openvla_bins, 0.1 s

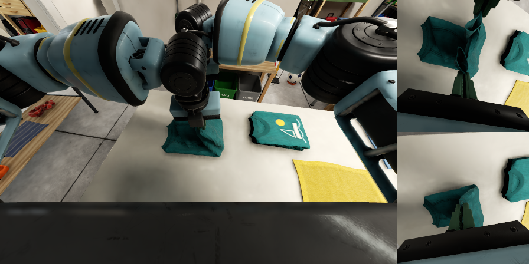R 20 -132 481, 14 59 79, 99 -4 -15, 5. L 8 -20 399, 14 41 90, 99 -4 -14, 3. Base. Head 0 55. Camera 1303, 0 -57 -82

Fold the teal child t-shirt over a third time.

134 128 127 128 128 128 16 134 129 127 128 128 128 0 128 134 128 128 128
